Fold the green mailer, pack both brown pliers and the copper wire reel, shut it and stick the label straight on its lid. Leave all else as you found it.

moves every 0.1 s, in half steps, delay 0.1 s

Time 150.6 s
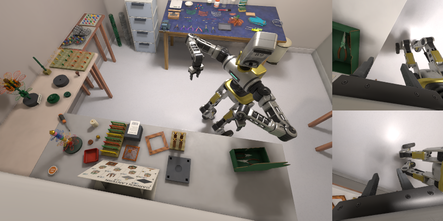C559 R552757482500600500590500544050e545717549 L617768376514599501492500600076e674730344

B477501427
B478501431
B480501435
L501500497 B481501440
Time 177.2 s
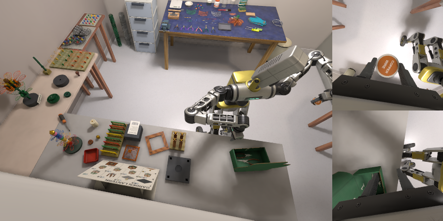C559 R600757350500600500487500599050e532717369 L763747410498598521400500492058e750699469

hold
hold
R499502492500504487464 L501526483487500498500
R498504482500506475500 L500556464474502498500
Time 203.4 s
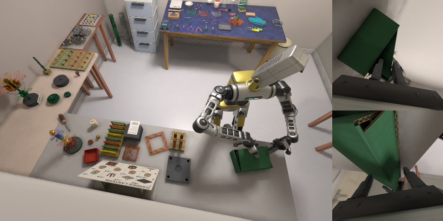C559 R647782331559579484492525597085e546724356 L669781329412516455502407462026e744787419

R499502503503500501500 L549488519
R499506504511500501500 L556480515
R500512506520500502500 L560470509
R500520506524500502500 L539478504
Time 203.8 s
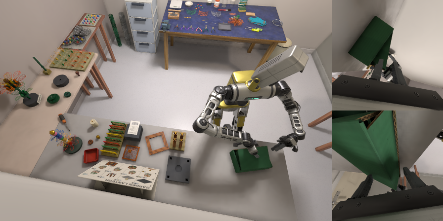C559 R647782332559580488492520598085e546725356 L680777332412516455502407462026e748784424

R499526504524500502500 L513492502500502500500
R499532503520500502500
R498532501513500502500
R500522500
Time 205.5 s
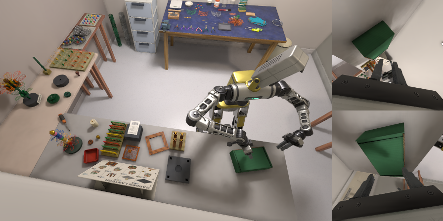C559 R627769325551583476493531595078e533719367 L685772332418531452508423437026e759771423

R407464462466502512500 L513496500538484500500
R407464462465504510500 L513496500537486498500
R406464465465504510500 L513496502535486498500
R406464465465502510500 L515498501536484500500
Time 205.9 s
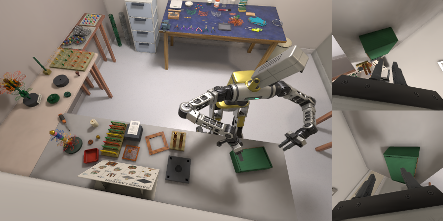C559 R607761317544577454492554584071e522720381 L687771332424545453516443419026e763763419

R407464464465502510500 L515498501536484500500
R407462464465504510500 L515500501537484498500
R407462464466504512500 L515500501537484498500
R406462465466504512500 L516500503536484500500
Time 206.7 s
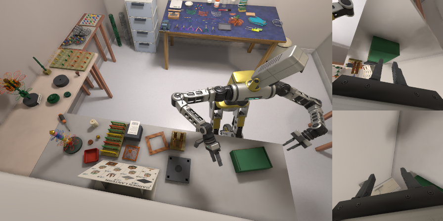C559 R566745302531549419483587546071e512730407 L694770333434568468536491407026e764757410

R444472479469504508500
R469484489480502505500 L500500500
hold
hold
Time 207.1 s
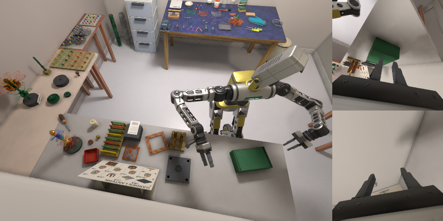C559 R554739297527533410479594527071e512731413 L694771334436571471541500409026e764757408

hold
hold
B499500499
B493500491
B483500477
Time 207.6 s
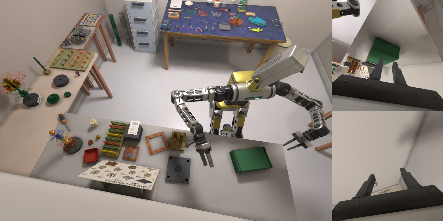C559 R553739298527532409479594527071e512731414 L694771333435571471540500408026e764757408

R497498503 B470501460
R496498506 L497498503500500500500 B459502447
R498498505 B452503437
L498498501 B449503432
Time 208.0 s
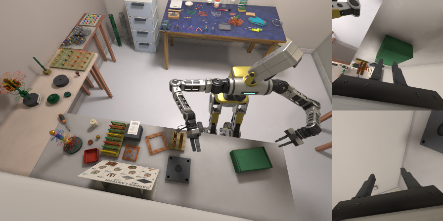C559 R536739324515532407483594530071e510731439 L680771341432571480528500404026e759757406

R500500500 L499500498 B448503431
B451503436
B458503444
B467502456
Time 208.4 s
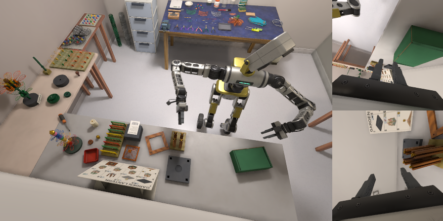C559 R514739374495532405490594532071e515732497 L659770359430571495506500400026e749757405

L501502497 B479501470
R501502496 L502500499 B491500486
R502502493 L503502497 B505500490
B518500480
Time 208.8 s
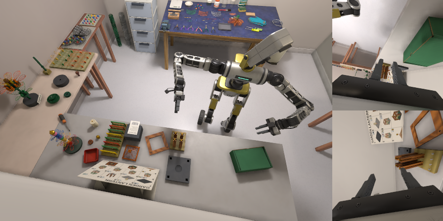C559 R511739387489532406492594533071e519731510 L654770364429571499501500400026e747757405

R497502499 B530499462
L496500499 B540498447
B547497437
B550497432
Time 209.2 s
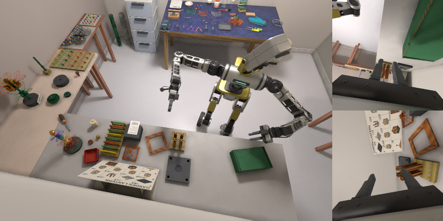C559 R495739391477532408496594534071e518731512 L635770350430571508488500401026e735757384

R498500501 B551497432
R499500503 B548497436
B541497444
B532498456
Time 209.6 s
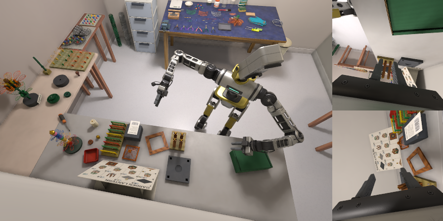C559 R472739403460532414503594534071e518732517 L600771335433571522469500405026e705757348

R503498501 B521499471
R504498499
R503498497 L504500501
L504498501
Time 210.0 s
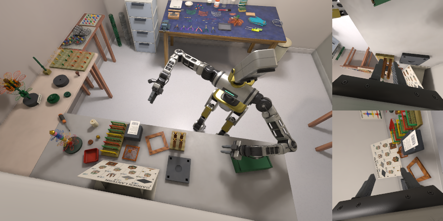C559 R464739408454532417505594534071e519731519 L587771332435571527462500408026e689757334

hold
hold
hold
hold
R483520499500500500493
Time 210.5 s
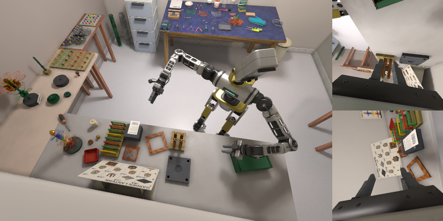C559 R465739408454532417505594534071e519731519 L588771332434571527462500407026e690757334

R463542498
R448562497500500500493
R442568497
R441572499500500500493
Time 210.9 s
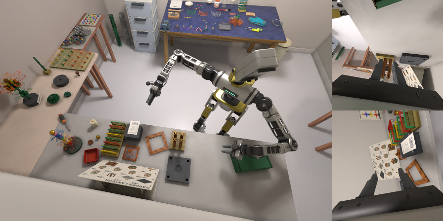C559 R458747408454532417505594534058e517731517 L588771332434571527462500407026e690757334

R442568499
R449560498
R457550498
R463544498501502502500
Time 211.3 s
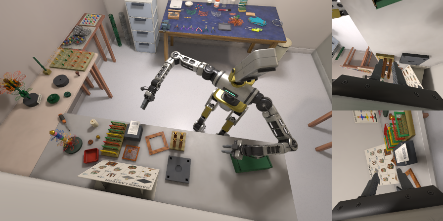C559 R445762407454532417505594534051e511731509 L588771332434571527462500407026e690757334

R465552491
R464566481
R468574475
R477566476
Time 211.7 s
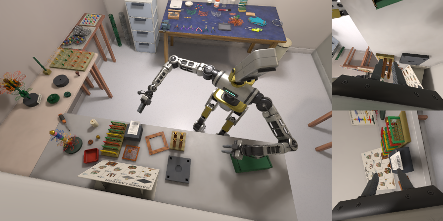C559 R438772405453532418505594534051e508737504 L588771332434571527462500407026e690757334

R488544483
R496522493
R499506498
hold
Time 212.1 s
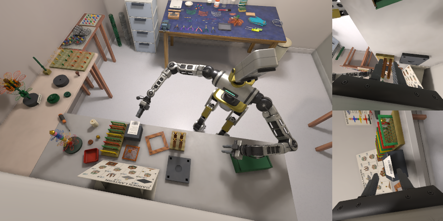C559 R434783401453532418505594534051e507745498 L588771332435571527462500407026e690757334

hold
hold
R488510477
R474522456e490540446
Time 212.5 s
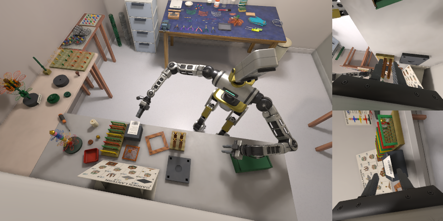C559 R434783399453532418505594534051e506746496 L588771332434571527462500407026e690757334

R476522453e495542447
R482516472e497530461
R489504485
R496504493
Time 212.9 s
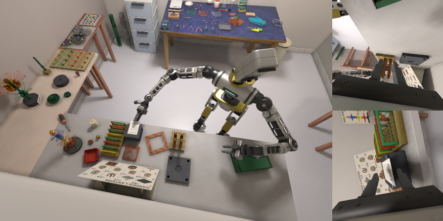C559 R430787392453532418505594534051e505753488 L588771332434571527462500407026e690757334

hold
R500500500
R500500500500500500493
hold
R500500500500500500493
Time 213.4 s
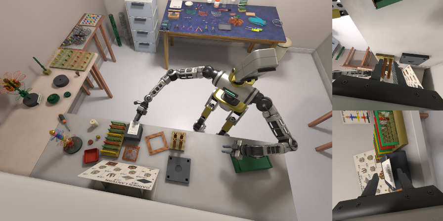C559 R429787392453532418505594534044e505753486 L588771332434571527462500407026e690757334

hold
R500500500500500500493
hold
R500500500500500500493
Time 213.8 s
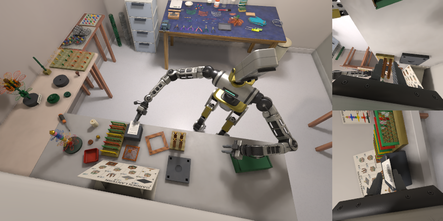C559 R429787392453532418505594534030e505753486 L588771332434571527462500407026e690756334

hold
R500500500500500500493
hold
R500500500500500500494
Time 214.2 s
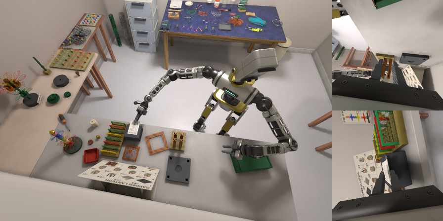C559 R429787392453532418505594534016e505753486 L588771332434571527462500407026e690756334

hold
R500500500500500500497
hold
R500500500500500500497
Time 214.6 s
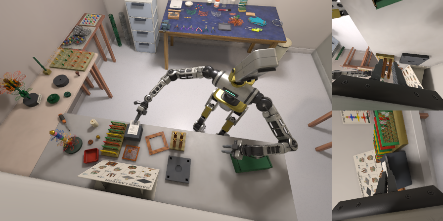C559 R429787392453532418505594534004e505753486 L588771332434571527462500407026e690756334

hold
hold
hold
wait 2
R501474508
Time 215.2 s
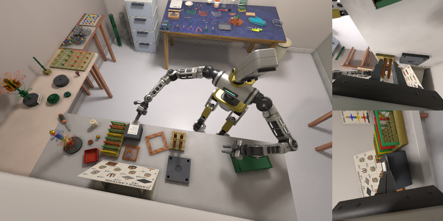C559 R429787392453532418505594534000e505753486 L588771332434571527462500407026e690756334

R504444518
R505416528
R510408528
R532412525
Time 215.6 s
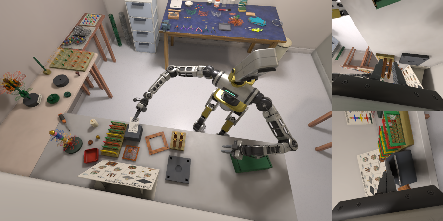C559 R430777395453532418505594534000e505746491 L588771332434571527462500407026e690756334

R555424519
R566446513
R567466505
R570474501499496498500
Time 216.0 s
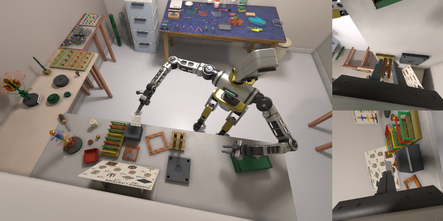C559 R442760400453532418504594534000e509732505 L588771332434571527462500407026e690757334

R583470501503486501500
R597468501505476502500
R603468499508472504500
R605468498508470504500
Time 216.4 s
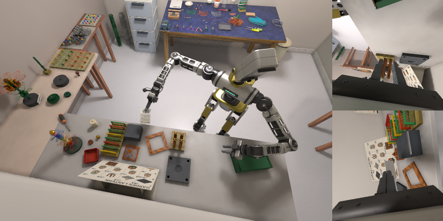C559 R458754400461533414501593536000e512731511 L588771332434571527462500407026e690757334

R605468498508470504500
R606468500508468504500
R605468498508468504500
R606470495506470504500
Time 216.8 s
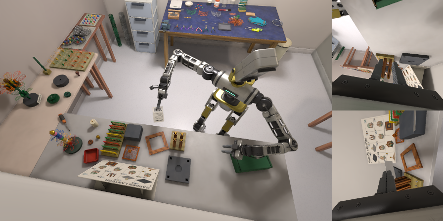C559 R480747400479538410489591540000e517730517 L588771332434571527462500407026e690757334

R606474489506470504500
R606478483508470504500
R605482475508468504500
R604486469508468504500
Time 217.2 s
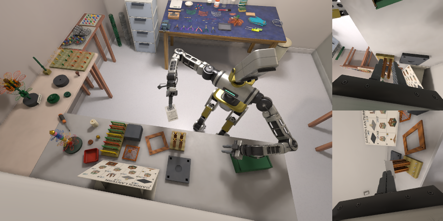C559 R506741398500543410476588541000e517729517 L588771332434571527462500407026e690757334

R602488465508470504500
R602490463508470504500
R598494458506470504500e460486433 Le500502500
R593498451506470504500e459482423
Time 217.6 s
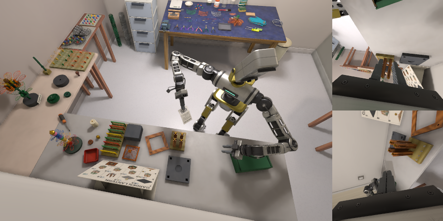C559 R525739391516547413465585540000e511729509 L588771332435571527462500407026e690756334

R586506441508472504500e459480404
R576516432508472504500
R566522422508470504500
R559528419508470504500
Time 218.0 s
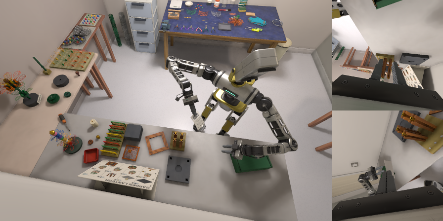C559 R544740379533553421454581536000e502725489 L588771332434571526462500407026e690757334

R554528418508470504500
R552528423506472504500e502502387
R544522438506472504500e508502406
R534516457505474502500
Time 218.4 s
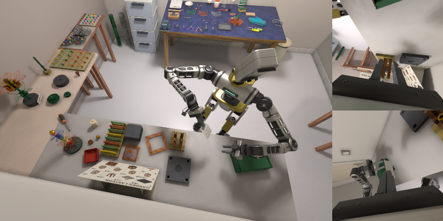C559 R556746361547558434445578529000e500725463 L588771332435571526462500407026e690757334

R516508478503484501500
R504502492
hold
hold
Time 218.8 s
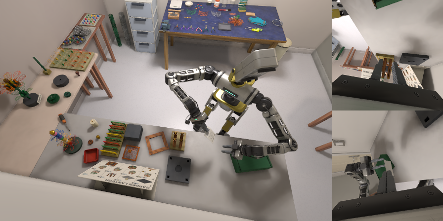C559 R561749355554560442440577523000e502727453 L588771332434571527462500407026e690757334

B499500502
B497500509
B494500522
L502500499 B491500537
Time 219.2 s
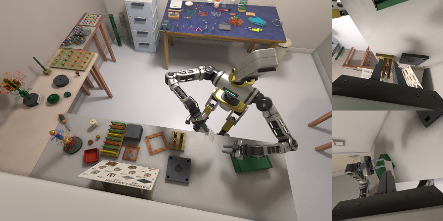C559 R562749355555560442440577523000e502727452 L590771332434571526463500407026e691757335

B487499551
R504500499 L504500499 B484499561
B482499568
B481499572
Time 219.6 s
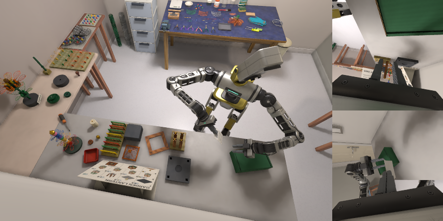C559 R578749351563560450437577514000e505727438 L609771332431571516477500403026e709757350

B481499573
B482499570
B484499564
B486499554
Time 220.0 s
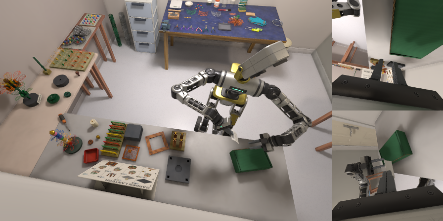C559 R607749350572560467436577499000e516727415 L641771339429571499501500400026e736757384

R498500501 L498500501 B489499543
B492499529
B496500514
R496500499 L496500499
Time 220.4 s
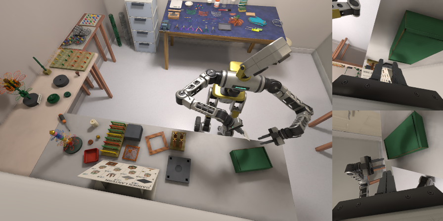C559 R620748353576560475436577491000e521727408 L655771346430571491512500401026e743757398

hold
hold
hold
R513506483 L505496490
